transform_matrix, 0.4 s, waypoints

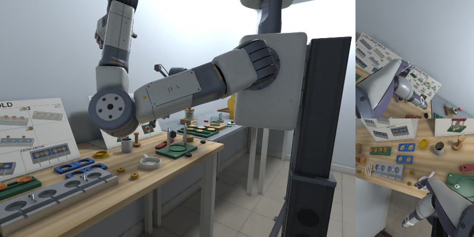R 414 70 221, -42 78 -46, 70 -4 -71, 96, tips 15 -12 123, 23 106 124, 6 106 125, -10 40 66, -21 39 60. L 552 138 509, 24 -91 -34, -95 -29 9, 96, tips 15 12 123, 21 -106 124, 4 -106 125, -13 -107 122, -28 -104 102. Base. Camera 2 779 368, 42 -89 -19, -90 -43 1
right matrix: 0.573 0.705 -0.419 0.414 0.620 -0.038 0.784 0.070 0.536 -0.709 -0.459 0.221; gripper: 0.096; thumb: 0.015 -0.012 0.123; index: 0.023 0.106 0.124; middle: 0.006 0.106 0.125; ring: -0.010 0.040 0.066; little: -0.021 0.039 0.060
left matrix: 0.184 -0.952 0.244 0.552 -0.299 -0.291 -0.909 0.138 0.936 0.094 -0.339 0.509; gripper: 0.096; thumb: 0.015 0.012 0.123; index: 0.021 -0.106 0.124; middle: 0.004 -0.106 0.125; ring: -0.013 -0.107 0.122; little: -0.028 -0.104 0.102
base: 0.000 0.000 0.000

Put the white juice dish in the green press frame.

right matrix: -0.066 0.948 -0.310 0.430 0.926 0.174 0.334 0.074 0.370 -0.266 -0.890 0.178; middle: 0.005 0.106 0.125
left matrix: 0.183 -0.952 0.243 0.553 -0.299 -0.290 -0.909 0.138 0.936 0.094 -0.338 0.509
